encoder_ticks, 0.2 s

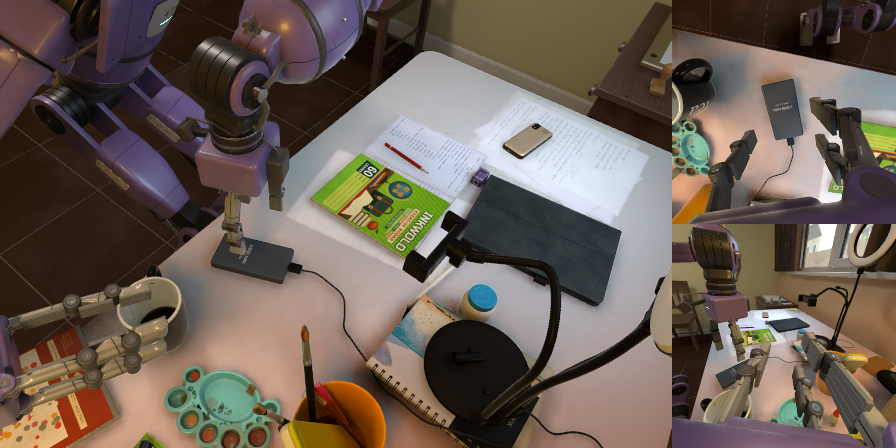R joints 8 56 63 85 132 -94 122, 421 -529 979, 59 78 -20, 77 -62 -16, 40. L joints 133 9 -82 85 96 -84 112, 404 -294 860, 0 0 -100, -15 99 0, 82. Torso joints 308. Camera 659 -656 1406, -19 59 -78, 92 38 6
2143,2685,2759,3017,3549,977,3440,40,3564,2155,1120,3013,3144,1093,3322,82,308

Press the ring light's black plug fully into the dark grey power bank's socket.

2143,2685,2760,3017,3549,977,3440,40,3566,2155,1122,3011,3146,1090,3321,82,308
